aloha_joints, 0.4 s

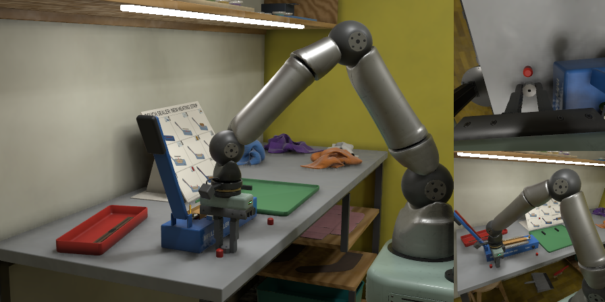R joints -27 26 10 110 -6 45 -50, 432 273 14, 0 0 -100, 100 1 0, 23. Torso joints 387. Camera -116 1472 452, 41 -90 -17, -91 -42 1
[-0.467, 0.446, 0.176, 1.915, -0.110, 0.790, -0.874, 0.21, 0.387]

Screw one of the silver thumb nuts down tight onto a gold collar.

[-0.459, 0.423, 0.185, 1.904, -0.106, 0.824, -0.895, 0.00, 0.387]
